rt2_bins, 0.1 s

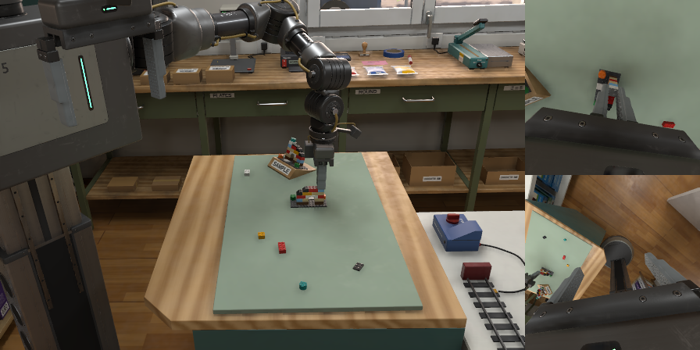R 453 -44 1362, 0 0 -100, 0 -100 0, 110. L 287 577 937, -1 -1 -100, 68 -73 1, 15. Base. Camera 970 -316 1545, -63 63 -46, 72 70 -3

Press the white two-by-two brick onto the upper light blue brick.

0 128 128 128 128 128 128 0 128 128 132 130 127 128 239 128 128 128
